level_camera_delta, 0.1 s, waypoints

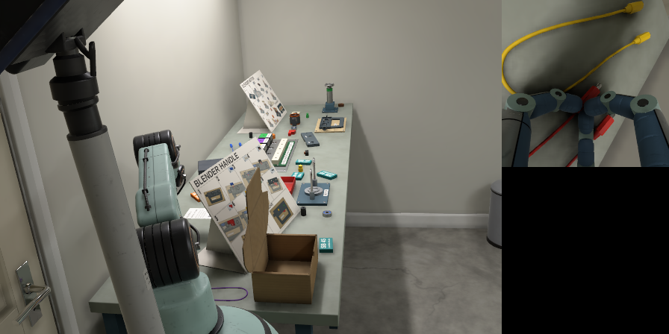R -366 760 1382, -25 80 -54, -95 -31 -1, 4, tips 0 -13 133, 6 4 131, -9 6 134. Base. Camera 1629, -3 34 94, 100 9 0

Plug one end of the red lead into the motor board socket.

R500496499501500499496t500506496i495497497m507495494 B500500500
